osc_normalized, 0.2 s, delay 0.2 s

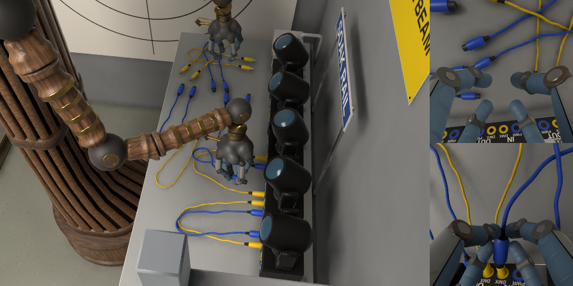R 627 -203 104, 0 -27 -96, 88 46 -13, 20, tips 0 -14 178, 17 3 179, 1 26 177, -24 -2 176. L 545 353 157, 9 -2 -100, -58 82 -7, 43, tips 0 32 179, 31 0 178, 0 -31 178, -31 0 179. Base. Camera 632 -955 1391, -5 57 -82, 99 12 2

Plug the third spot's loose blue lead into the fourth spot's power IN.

[0.082, -0.008, -0.076, -0.042, -0.002, 0.103, 0.95, 0.000, 0.000, 0.000, 0.000, 0.000, 0.000, 0.000, 0.000, 0.000, 0.000, 0.000, 0.000, 0.000, 0.000, 0.000, 0.000, 0.000, 0.000, 0.56, 0.000, 0.000, 0.000, 0.000, 0.000, 0.000, 0.000, 0.000, 0.000, 0.000, 0.000, 0.000, 0.000, 0.000, 0.000]
